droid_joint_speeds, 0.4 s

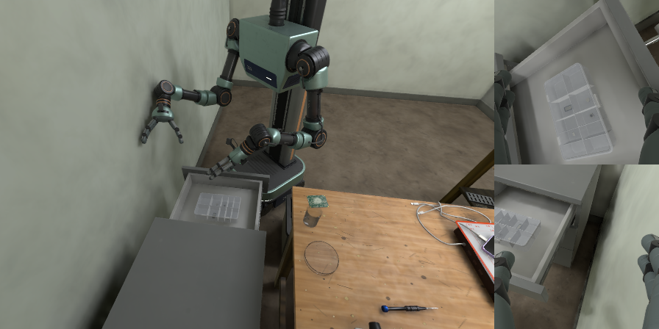R joints 24 -8 93 39 -81 29, 629 -22 737, 46 72 -53, 88 -44 16, 126, tips 0 -75 146, 12 74 147, -12 74 147. L joints -8 15 126 29 -74 23, 492 207 650, 61 -31 -73, -79 -31 -53, 126, tips 0 75 145, 12 -74 147, -12 -74 147. Torso joints 472. Camera 825 785 1349, -45 -55 -70, -79 61 3

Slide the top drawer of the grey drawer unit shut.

[0.00, 0.00, -0.01, 0.00, 0.00, 0.00, 0.00, 0.000, 0.000, 0.000, 0.000, 0.000, 0.000, 0.000, 0.000, 0.000, -0.38, -0.76, 0.23, -0.52, 0.08, -0.89, 0.00, 0.000, 0.000, 0.000, 0.000, 0.000, 0.000, 0.000, 0.000, 0.000, 0.000]
